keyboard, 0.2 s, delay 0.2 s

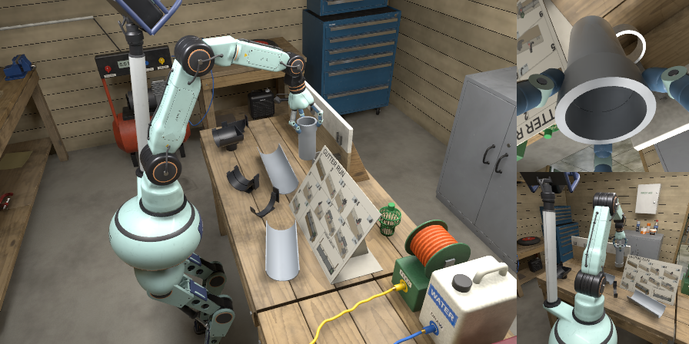R 137 731 1320, 22 97 6, 74 -20 64, 71, tips 0 -43 146, 38 22 146, -38 22 146. Base. Camera 1068, -4 58 81, 100 6 0

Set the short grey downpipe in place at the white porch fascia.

> d28 f12 w19 x15
